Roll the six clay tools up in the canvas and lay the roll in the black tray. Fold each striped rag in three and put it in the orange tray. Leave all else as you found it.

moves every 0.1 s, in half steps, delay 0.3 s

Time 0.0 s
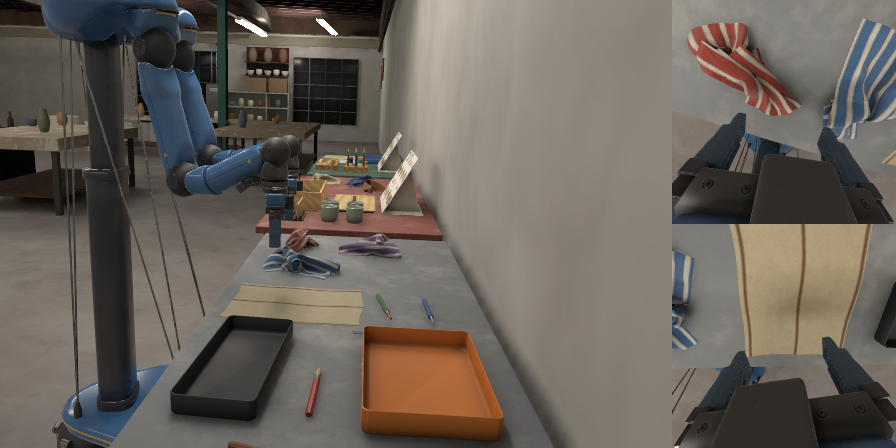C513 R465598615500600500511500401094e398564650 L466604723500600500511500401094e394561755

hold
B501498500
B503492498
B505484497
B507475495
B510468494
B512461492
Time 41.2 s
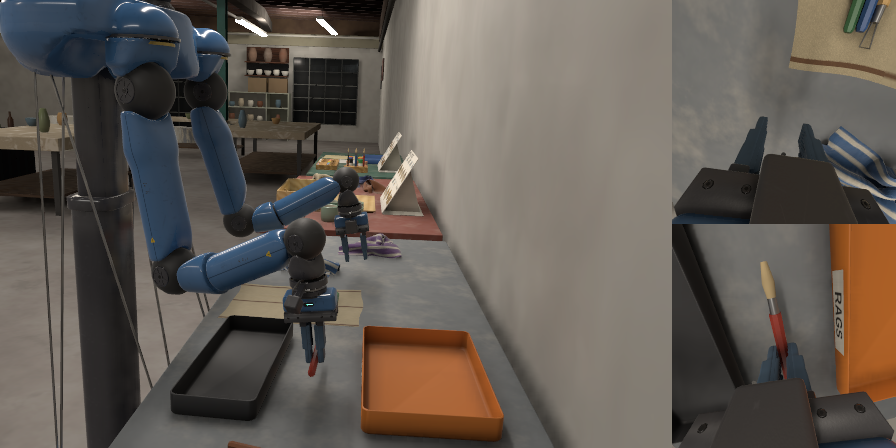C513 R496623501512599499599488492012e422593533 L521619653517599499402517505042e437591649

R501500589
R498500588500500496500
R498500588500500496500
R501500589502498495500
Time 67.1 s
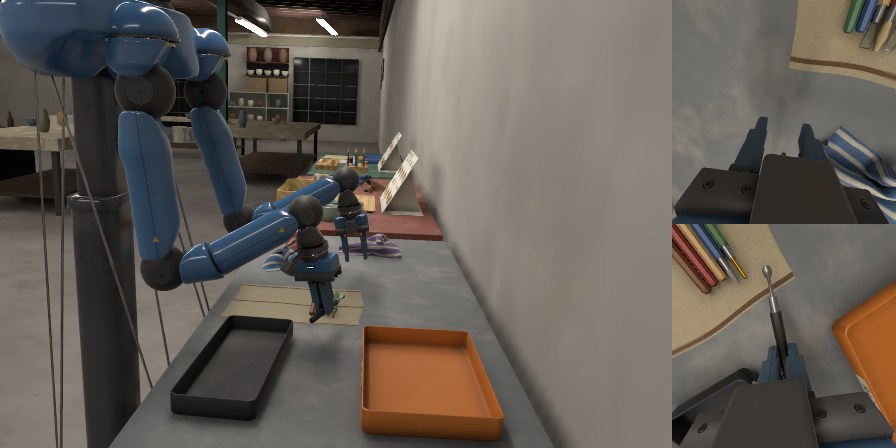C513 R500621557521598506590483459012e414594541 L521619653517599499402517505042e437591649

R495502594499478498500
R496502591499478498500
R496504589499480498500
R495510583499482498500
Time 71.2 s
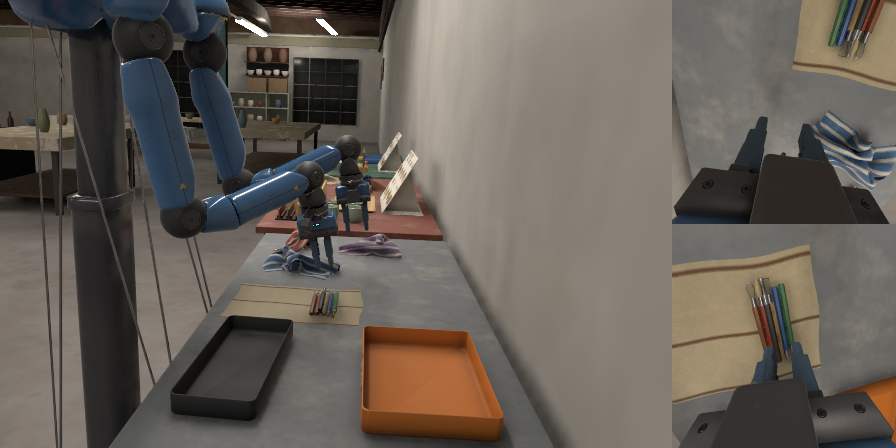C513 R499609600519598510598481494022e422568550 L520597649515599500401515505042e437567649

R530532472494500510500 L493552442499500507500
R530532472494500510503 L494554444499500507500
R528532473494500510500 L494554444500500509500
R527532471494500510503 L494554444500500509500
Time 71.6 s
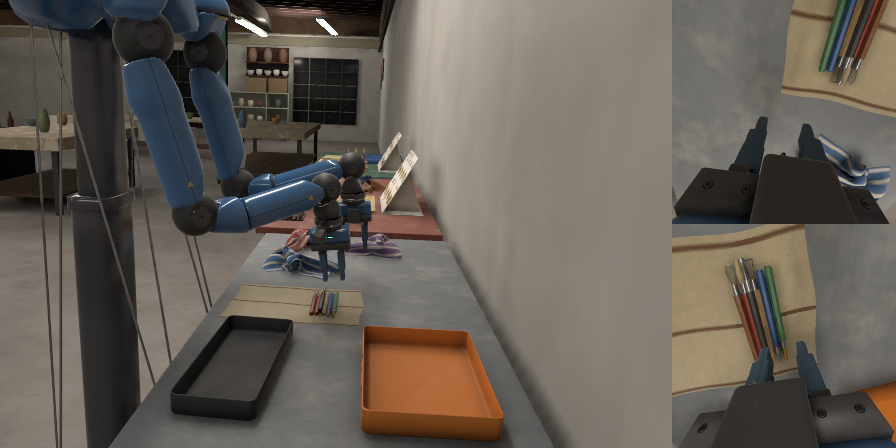C513 R505616594511599506599489494032e428566552 L519609637509600500401509506042e436567646

R527534474496502509500 L494554448499500507500
R522536478497502506500 L495552457498500505500
R515538485497500504500 L496550472499500503500
R506540494 L497546486
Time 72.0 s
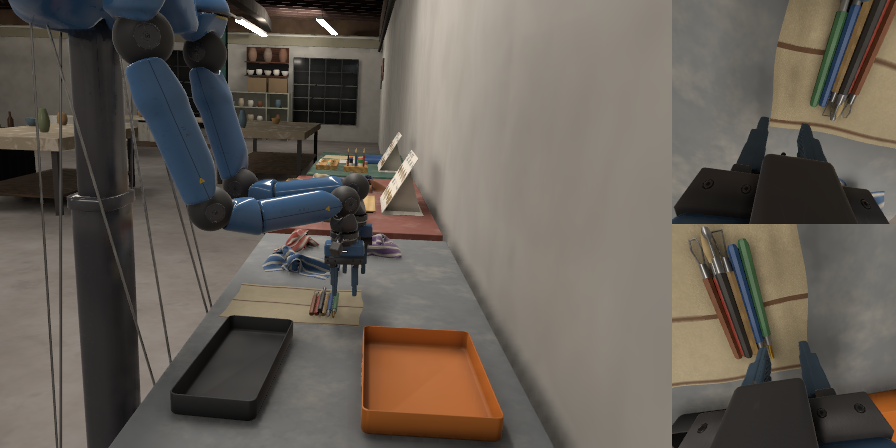C513 R512624588503600502600497494038e436564554 L518622625502600501400502506039e439566643

R502532499498500501500 L497534495500500500500
R500524500 L500524500
R500516500 L500514500
R500510500 L500508500
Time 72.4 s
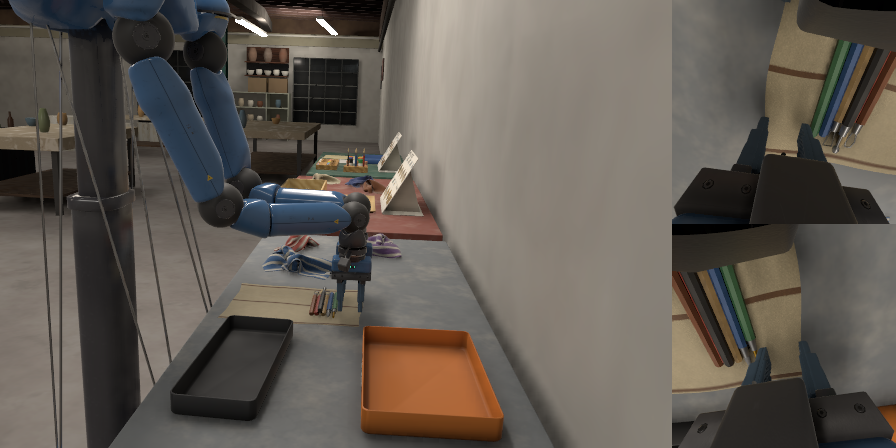C513 R515633585500600500600500494038e441562554 L517633619500600500400500506039e441565641

R500506500 L500506500
R500504500 L500506500
hold
L498502501500500500497
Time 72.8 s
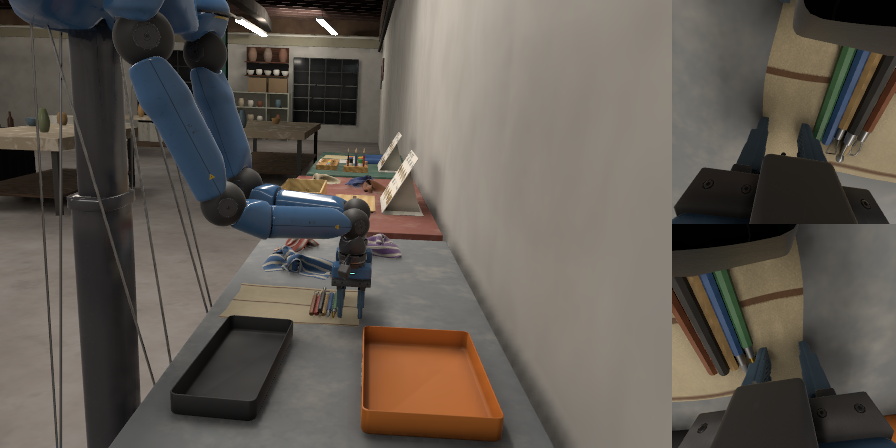C513 R515636585500600500600500494038e442561555 L518636619500600500400500506039e441565640

hold
hold
hold
hold
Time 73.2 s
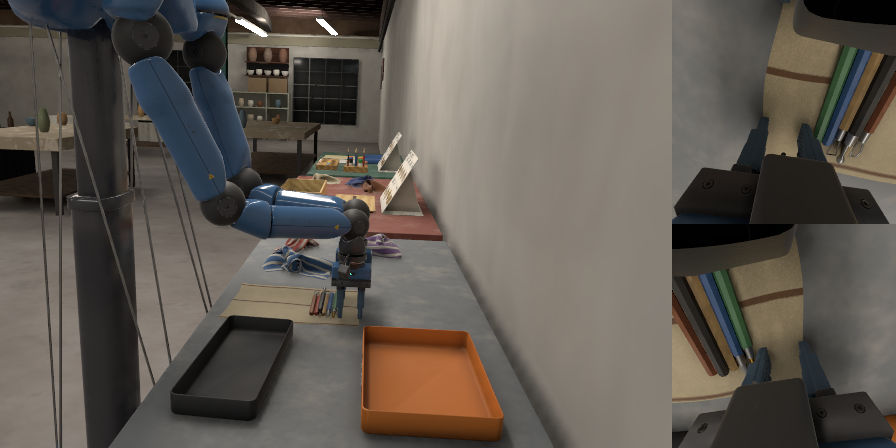C513 R515636585500600500600500494038e443561555 L518636619500600500400500506038e441565640

R497502499500500500494 L498504501500500500497
R496504500500500500490 L496504500501500502490
R496504500500500500490 L494504501501500502495
R496504500500500500495 L496504500500500500497
R494504501 L494504501
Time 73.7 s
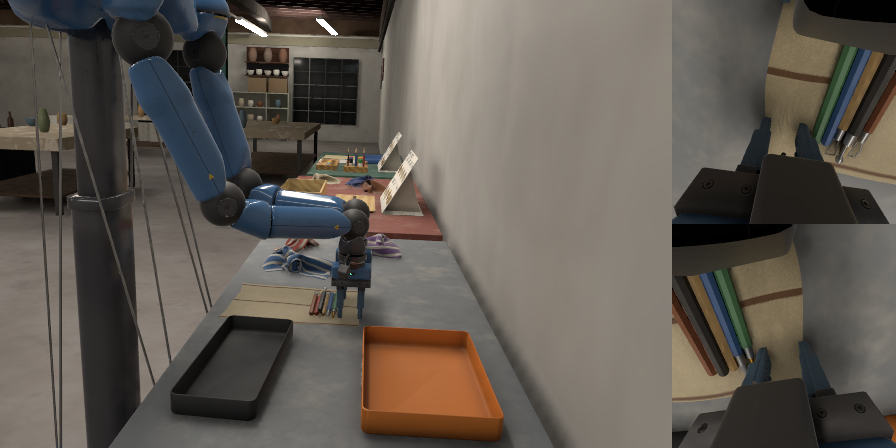C513 R515636585500600500600500494038e442561555 L517636619500600500400500506033e441565640

R493504499501500502490 L494504501501500502490
R493504499501500502496 L494504501501500502490
R495504498500500500497 L494504501
R493504499 L494504501500500500497
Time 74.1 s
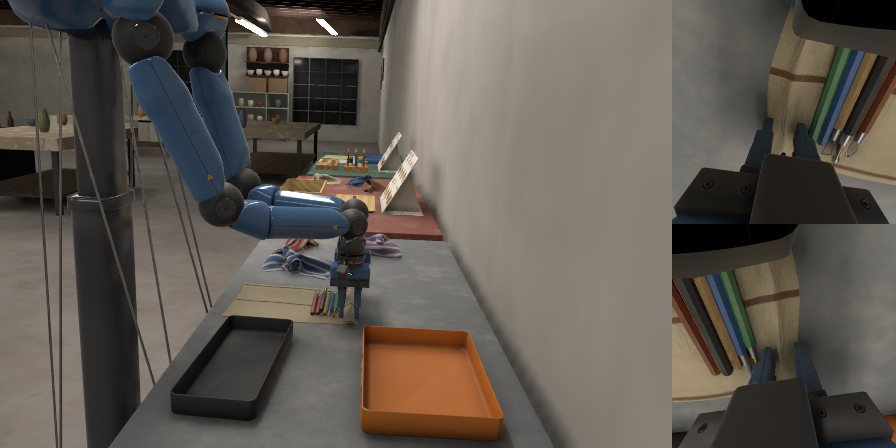C513 R514636585501600500600499494024e441562555 L517636619500600500400500506028e440565641

R493504499498500501490 L494504501500500500492
R493504499 L492504502
R494504501500500500495 L492504502499500503491
R491504500501500502495 L491504500499500503495
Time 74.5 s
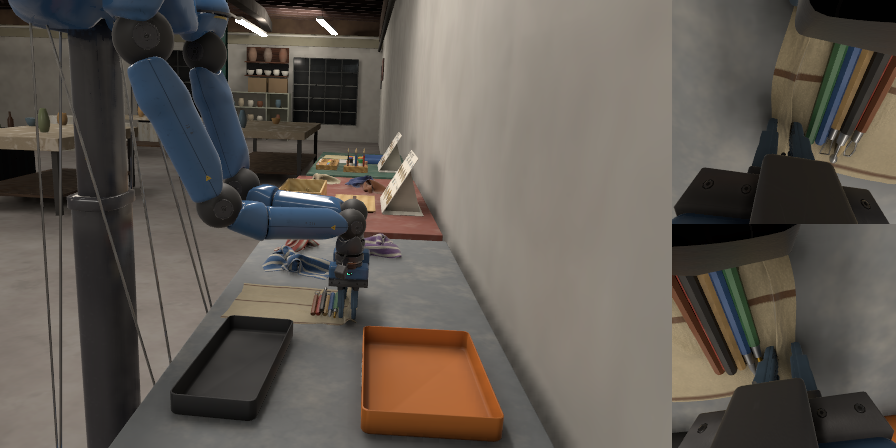C513 R513636585501600500600499494017e440562554 L516636619500600500400500506018e439566641

R490504499 L491504500
hold
R493504499 L494504501
R496504500
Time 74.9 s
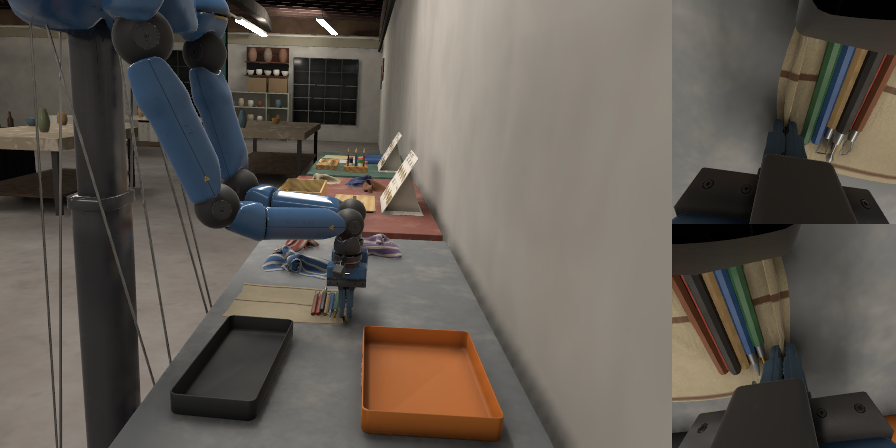C513 R512636585501600500600499494007e440563554 L515636619500600500400500505005e438566641

L498504501500500500490
hold
hold
R495498498499500498500 L496498502502500499500
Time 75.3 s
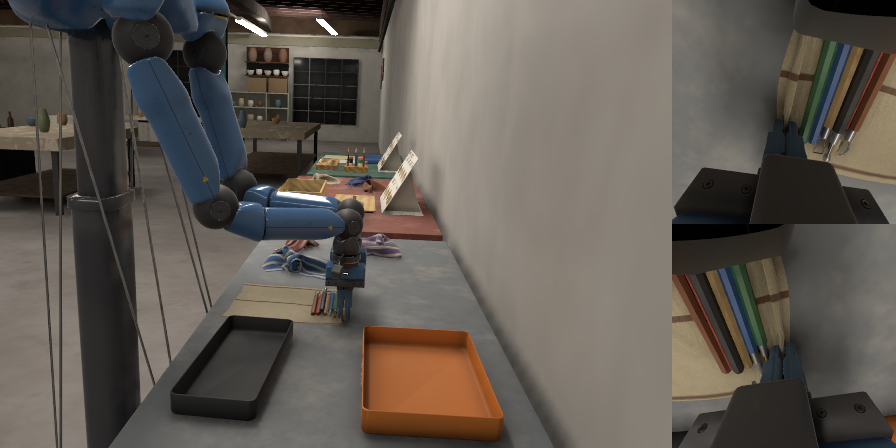C513 R511636585500600500600500494007e439563554 L514636619500600500400500505005e438566641

R493490499498500496500 L492490502501500497500
R491480500499500494500 L489480501501500493500
R491474500500500491500 L486474503500500491500
R484474500499500487500 L483472502499502487500
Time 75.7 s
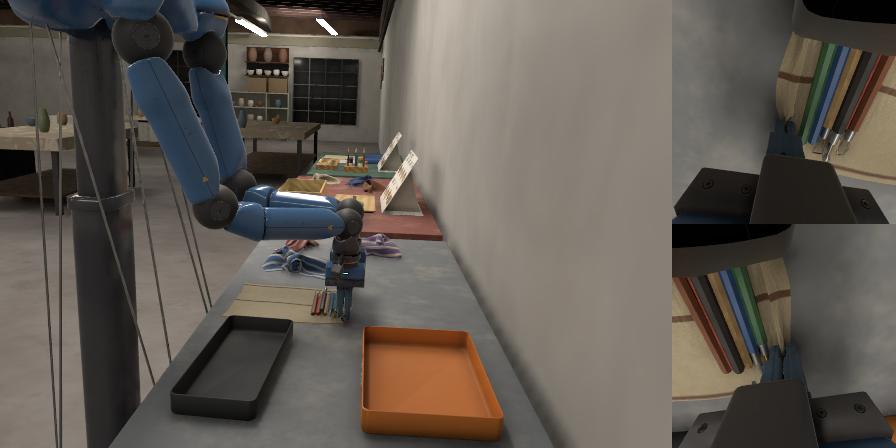C513 R511636585501600500600499494007e438563554 L513636619500600500400500505002e437566641

R482474501499500482500 L480474502499500482500
R478478501497500479500 L476478502500500479500
R477482499498500476500 L476482502499500478500
R475484500498500476500 L476486502498500476500
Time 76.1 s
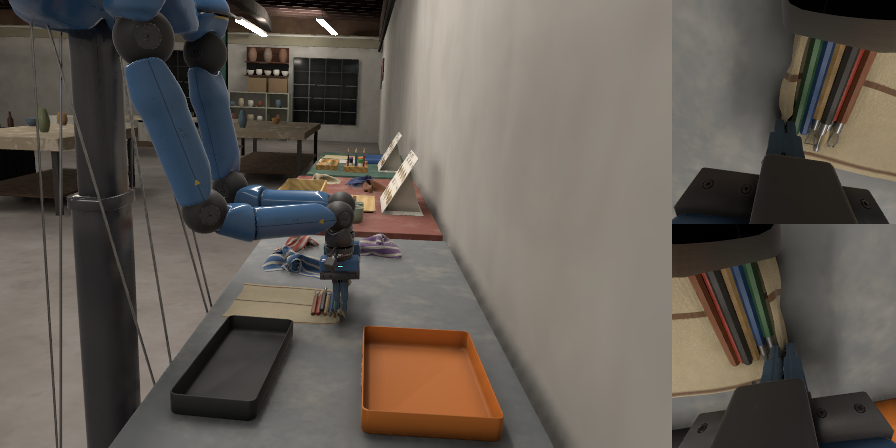C513 R509631586508600500599492494007e432566552 L511631620508600500400508506002e430568643

R473488501498500476500 L473488501499500473500
R473492501498500476500 L471492502499500473500
R473496501497500474500 L472494504497500474500
R473498501499500473500 L474498503500500475500
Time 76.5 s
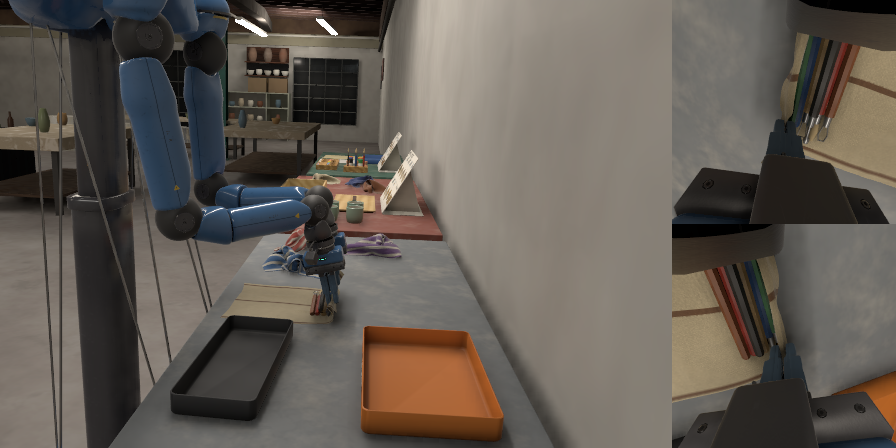C513 R504626586525597498597475494007e419569547 L505626620525597499403525506002e416569647

R471500502500500475500 L473500501500500475500
R470504500498500476500 L471502502499500473500
R473506501497500474500 L471506502497500474500
R473508501498500476500 L474508503498500476500
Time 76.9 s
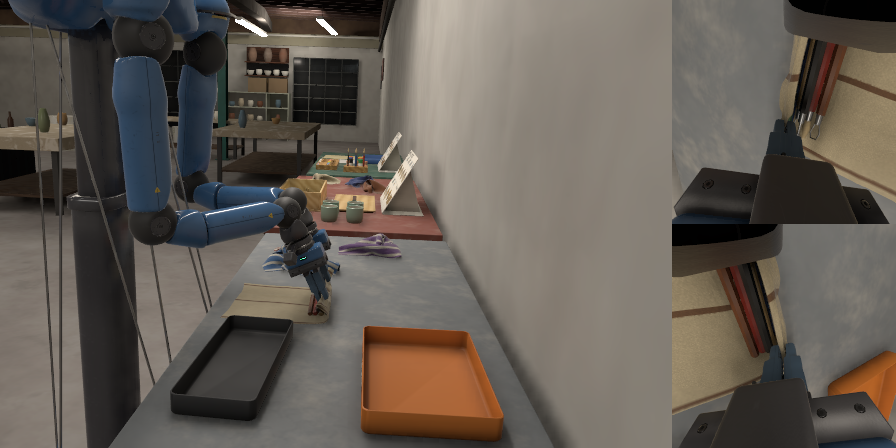C513 R498625586544590497590456495007e407569540 L499625620543590498410543505002e401568654

R475510500499500478500 L476510502499500478500
R479510500499500482500 L479510503498500480500
R484510500499500487500 L483508502498500485500
R488508500499500489500 L489506501500500488500
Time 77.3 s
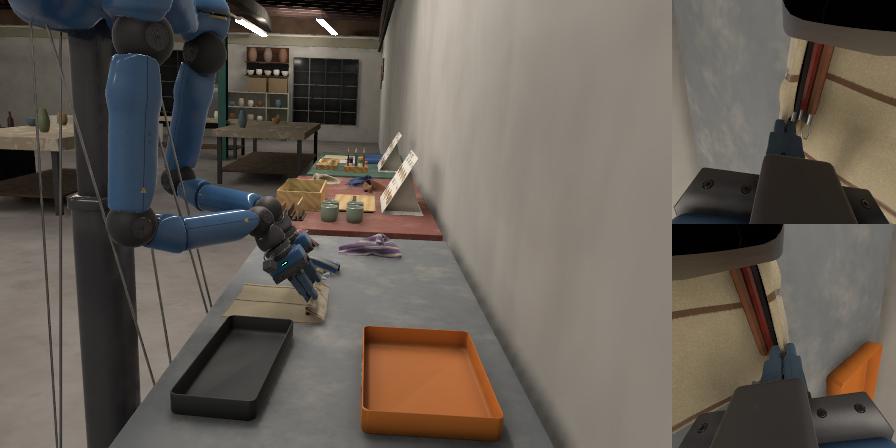C513 R491626587560580496580440495007e400569533 L493626621560580497420560505002e390565662

R491504500500500491500 L491504500501500493500
hold
hold
hold
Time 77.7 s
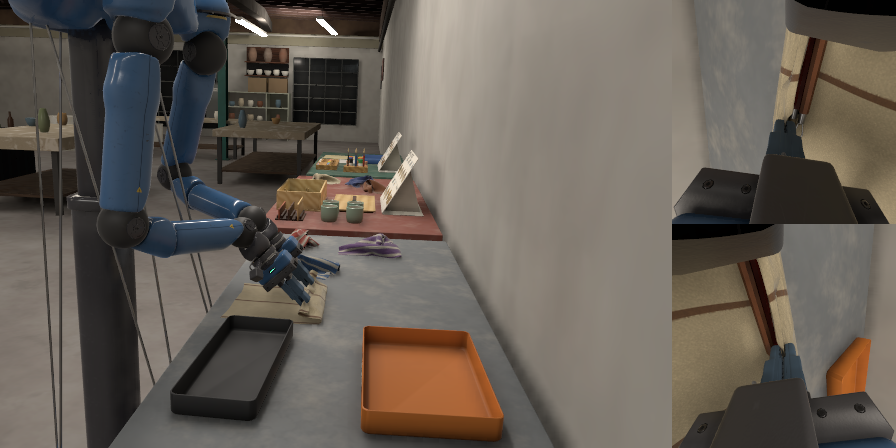C513 R488628587569572496572430496006e398568528 L489628621569572496428569504002e386563668

hold
hold
R496502500 L496502500
R488502500 L489502501
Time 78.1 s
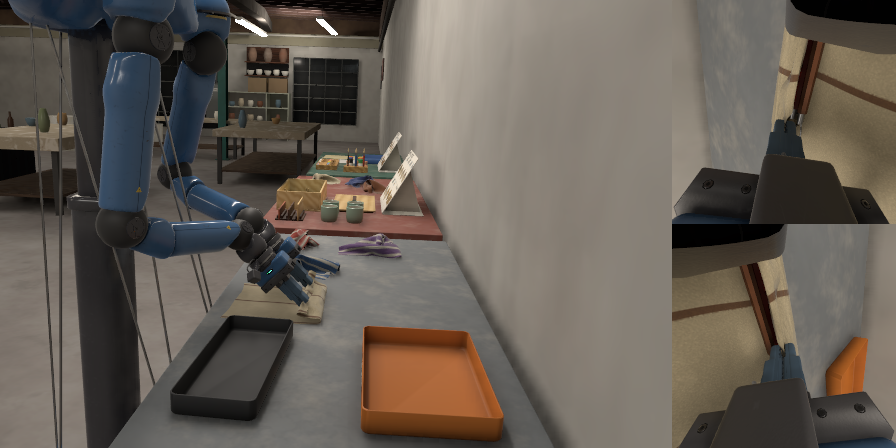C513 R487628587571570496570429496006e398568528 L489628621570571496429570504002e386563669

R484502500 L485502502
R482502501 L481502503
R482506501 L481506503499500498500
R482510501 L483510502
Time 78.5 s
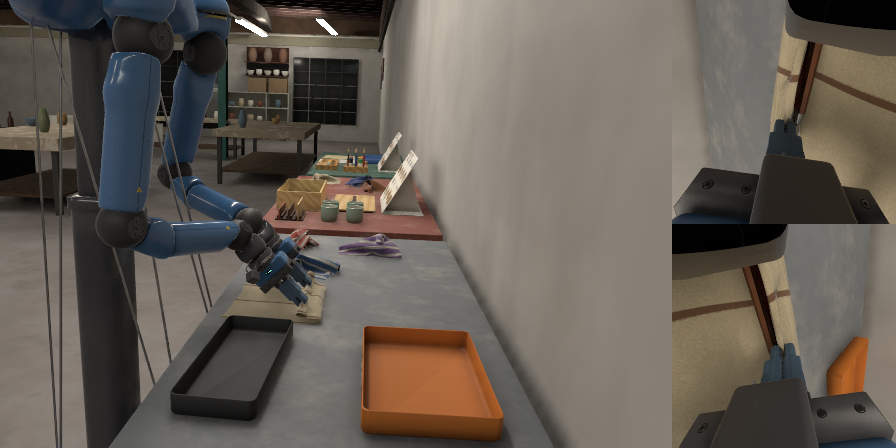C513 R486629587571571496570429496006e398568527 L488629621570571496429570504002e386562670

R487512501 L487512501
R490512499 L489512501
R493510499 L494508501
R496506500 L496506500
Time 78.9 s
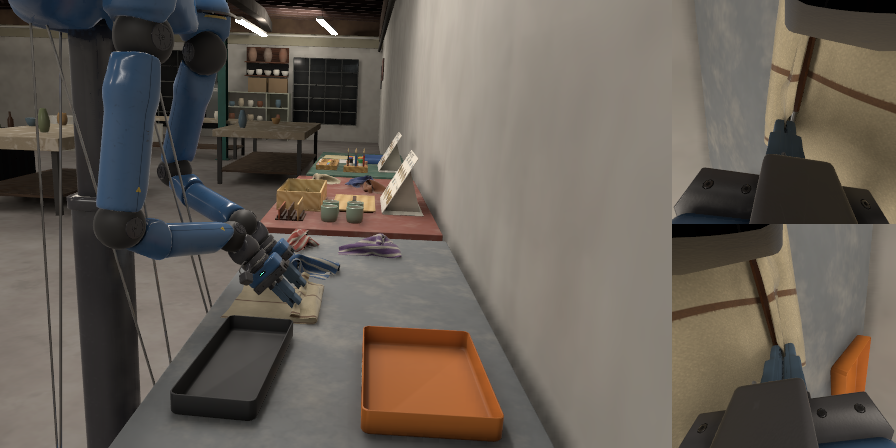C513 R482630587571570496570429496006e398568525 L484630621571571496429571504002e385561673

hold
hold
hold
R500500500500500500512 L500500500500500500516
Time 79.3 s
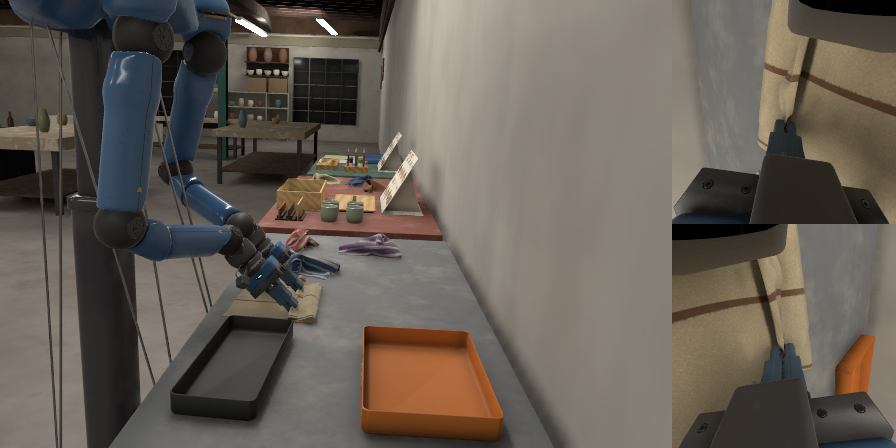C513 R480632587571571496570429496006e398568525 L482632621571571496429571504002e386561674

R500498500 L500498500
R499496498 L501496502
R499496498 L499496503
R500496500498500501506 L498496501501500502504
R494492501499500507500 L496492500501500506500
R489486501501500513506 L490484499501500513507
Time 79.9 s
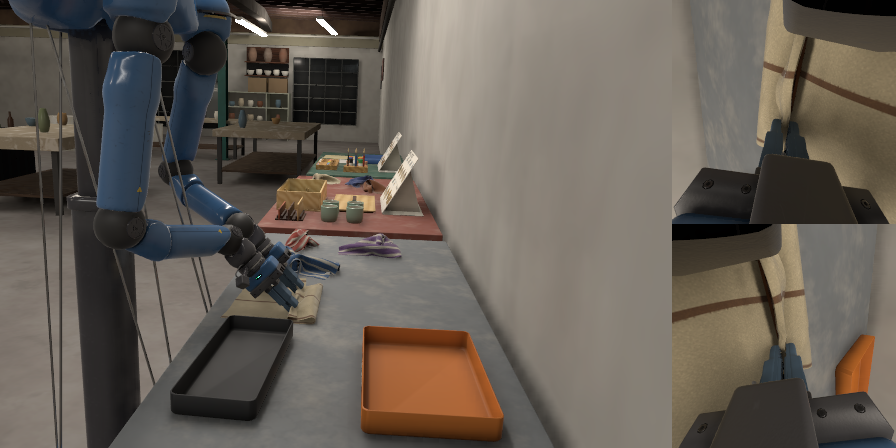C513 R480632587571571496570429496014e398568525 L482632621570571496429571504016e385561674

R487480501502500520500 L486480499502498520500
R486476503501500527512 L487476498503498526511
R494476506501500531500 L495476496501500531500
R504478507502500533514 L503478494502500533514
